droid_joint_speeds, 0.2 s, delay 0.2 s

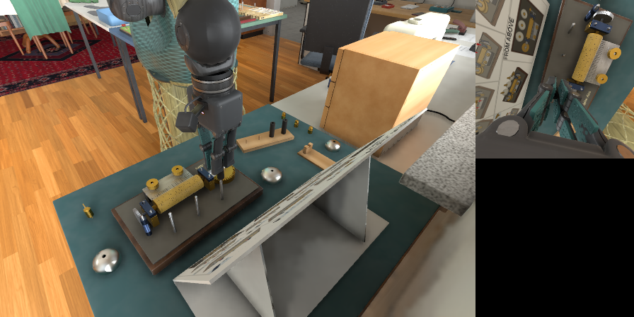R joints 144 5 5 107 -11 -37 85, 724 -217 147, 0 1 -100, -97 -25 -1, 8. Torso joints 575. Base. Camera 1069 -358 470, -67 35 -65, 47 88 -1

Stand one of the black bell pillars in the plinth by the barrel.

[-0.03, 0.00, -0.01, 0.01, 0.00, 0.04, 0.00, 1.00, 0.000, 0.000, 0.000, 0.00]
